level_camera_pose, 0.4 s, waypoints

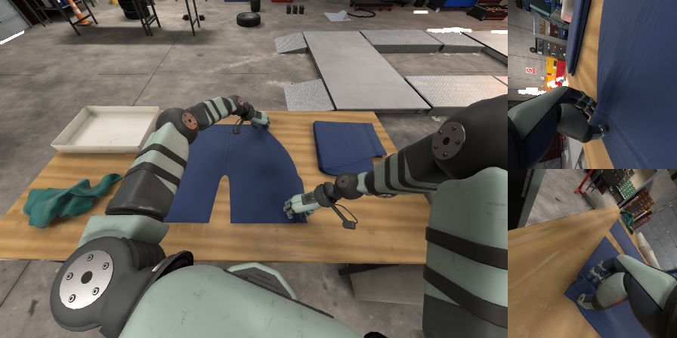R 143 559 204, -1 100 -1, -100 -1 1, 29, tips 12 17 104, 17 58 105, 3 60 105, -10 57 102. L 31 558 626, 4 91 42, -100 4 2, 30, tips 12 -18 104, 17 -64 106, 4 -57 105, -10 -57 102. Base. Head 20 55. Camera 1372, 0 82 57, 100 0 0
R536640301499600499400499501029t500500500i500500500m500500500r500500500 L508639407504591542400504502030t500500500i500500500m500500500r500500500 B500500500 E500500

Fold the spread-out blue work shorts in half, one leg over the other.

R534640301499600499400499501016t501507500i500494500m500493500r500492500 L506640407504591542400503502016t500495501i500508500m500509500r500508500 E499500
